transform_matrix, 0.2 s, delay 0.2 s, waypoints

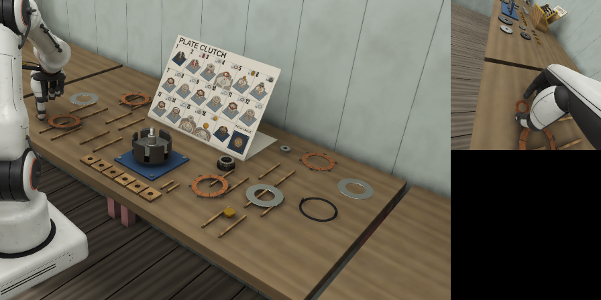R 382 493 22, -11 5 -99, 40 92 0, 25, tips 21 34 177, 21 99 178, 9 62 106, -14 57 94, -30 55 85. Base. Camera -289 -957 802, 64 57 -51, 70 -71 7
matrix: -0.909 0.402 -0.110 0.382 0.399 0.916 0.050 0.493 0.121 0.002 -0.993 0.022; gripper: 0.025; thumb: 0.021 0.034 0.177; index: 0.021 0.099 0.178; middle: 0.009 0.062 0.106; ring: -0.014 0.057 0.094; little: -0.030 0.055 0.085
base: 0.000 0.000 0.000

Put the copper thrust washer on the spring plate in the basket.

matrix: -0.906 0.409 -0.110 0.382 0.406 0.912 0.050 0.493 0.120 0.000 -0.993 0.019; little: -0.030 0.055 0.084
base: 0.001 -0.001 0.000
